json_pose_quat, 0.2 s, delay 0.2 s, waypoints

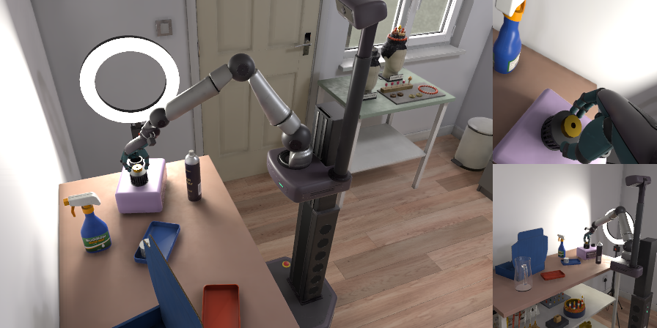R 665 -166 1177, -3 1 -100, 97 -25 -3, 49, tips 15 15 124, 24 79 125, 6 79 125, -10 40 66, -22 39 59. Base. Camera 736 1144 2120, -30 -75 -59, -93 36 2
{"arm": {"position": [0.665, -0.166, 1.177], "rotation": [0.013, -0.792, -0.611, 0.007], "gripper": 0.049, "thumb": [0.015, 0.015, 0.124], "index": [0.024, 0.079, 0.125], "middle": [0.006, 0.079, 0.125], "ring": [-0.010, 0.040, 0.066], "little": [-0.022, 0.039, 0.059]}, "base": [0.000, 0.000, 0.000]}

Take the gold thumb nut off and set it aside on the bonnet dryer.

{"arm": {"position": [0.665, -0.164, 1.179], "rotation": [0.001, -0.980, -0.200, 0.001], "thumb": [0.015, 0.014, 0.124], "index": [0.023, 0.078, 0.125], "little": [-0.021, 0.039, 0.058]}, "base": [-0.001, 0.000, 0.000]}
